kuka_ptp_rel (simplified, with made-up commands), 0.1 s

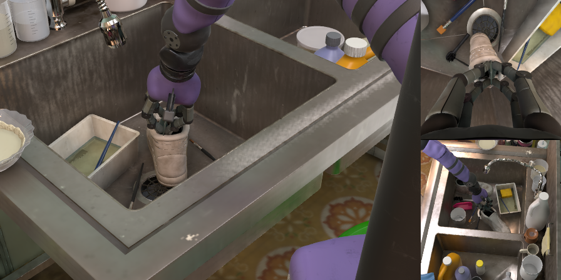R joints -31 57 5 89 -24 14 -32, 593 354 144, 32 18 -93, 2 98 19, 0, tips 18 -7 148, 18 9 148, -18 8 148, -18 -7 148. Torso joints 441. Camera -308 277 796, 79 -1 -61, 0 -100 0

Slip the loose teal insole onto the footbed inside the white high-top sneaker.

PTP_REL {A1 1.46, A2 0.24, A3 1.74, A4 -0.45, A5 -0.71, A6 0.69, A7 -1.97}
